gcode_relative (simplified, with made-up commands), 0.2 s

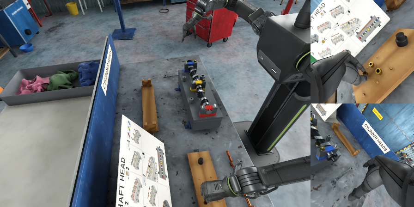R 453 -328 252, 0 0 -100, 96 27 0, 57, tips 13 -9 104, 13 85 105, 5 36 62, -8 34 55, -18 33 50. L 553 490 36, 5 0 -100, -99 13 -5, 1, tips 13 -29 104, 13 -50 105, 5 -37 60, -8 -34 53, -18 -33 48. Base. Camera 710 674 773, 0 -68 -73, -99 9 -9

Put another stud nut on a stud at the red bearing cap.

T2 G91 G1 X-1.6 Y-11.2 Z22.4 A0.0 B0.0 C0.0 S0.0
T2 M100 (middle) 0.0 -0.2 -1.6
T2 M100 (little) 0.0 0.0 -0.9
